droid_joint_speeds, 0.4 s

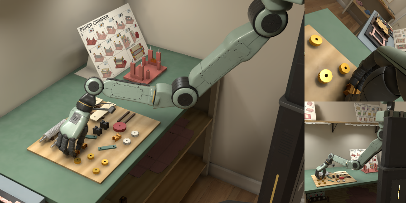R joints -38 34 66 29 -75 -63, 552 496 31, 14 2 -99, -13 99 0, 18, tips 19 38 149, 27 75 150, 5 74 150, -16 76 145. Torso joints 637. Base. Camera -439 1326 1099, 50 -67 -55, -79 -61 3

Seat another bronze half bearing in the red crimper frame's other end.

[0.00, 0.00, 0.00, 0.00, 0.00, 0.00, 1.00, 0.003, 0.028, -0.008, 0.000, -0.012, -0.004, 0.000, -0.006, -0.003, 0.000, -0.012, 0.000, 0.000, 0.000, 0.000, 0.000]
